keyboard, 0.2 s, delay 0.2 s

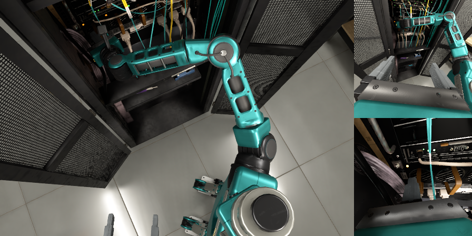R -274 861 506, -54 43 73, 80 0 59, 0. L -103 725 -61, 1 40 92, 100 1 -2, 94. Camera 928, 0 97 26, 100 0 0

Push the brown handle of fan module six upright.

R> d5 w4 L> a1 s1
